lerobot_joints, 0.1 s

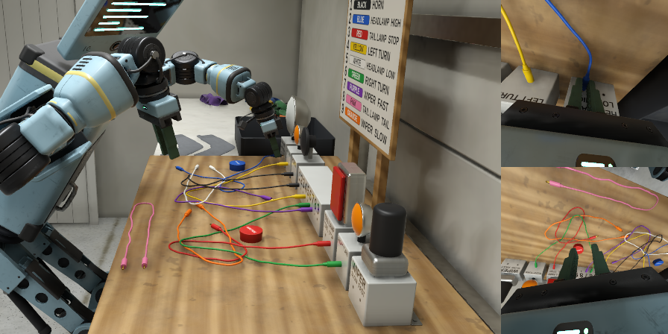R joints 153 87 -83 125 112 -105 13, 366 -390 221, 23 14 -96, -50 87 0, 26. L joints 139 33 -116 80 94 -62 47, 674 228 44, 33 -1 -94, 0 100 -1, 10. Torso joints 337. Base. Camera 454 -1464 519, 7 95 -30, 100 -7 3
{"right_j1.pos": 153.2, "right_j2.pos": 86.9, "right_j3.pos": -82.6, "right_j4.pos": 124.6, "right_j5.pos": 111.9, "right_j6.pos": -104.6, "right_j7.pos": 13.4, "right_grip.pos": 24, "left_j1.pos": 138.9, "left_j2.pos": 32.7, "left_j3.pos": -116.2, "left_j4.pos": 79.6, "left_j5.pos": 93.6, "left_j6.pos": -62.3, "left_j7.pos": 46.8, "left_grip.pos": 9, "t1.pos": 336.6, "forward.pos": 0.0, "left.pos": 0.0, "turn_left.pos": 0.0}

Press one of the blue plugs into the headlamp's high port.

{"right_j1.pos": 153.0, "right_j2.pos": 86.7, "right_j3.pos": -82.8, "right_j4.pos": 124.4, "right_j5.pos": 111.7, "right_j6.pos": -104.5, "right_j7.pos": 13.3, "right_grip.pos": 24, "left_j1.pos": 137.8, "left_j2.pos": 31.2, "left_j3.pos": -115.6, "left_j4.pos": 75.9, "left_j5.pos": 94.3, "left_j6.pos": -62.2, "left_j7.pos": 44.6, "left_grip.pos": 0, "t1.pos": 336.6, "forward.pos": 0.1, "left.pos": 0.0, "turn_left.pos": 0.0}
